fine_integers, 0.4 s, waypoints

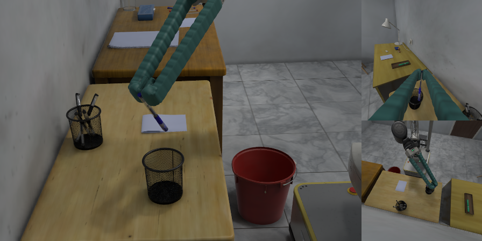R 823 352 268, 48 68 -55, 82 -57 1, 5. Camera 747 1147 637, 1 -87 -49, -100 1 -4
82287,35176,26832,-21604,-11351,-11738,455

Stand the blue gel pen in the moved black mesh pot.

82381,39117,25340,-20195,-11580,-12088,0
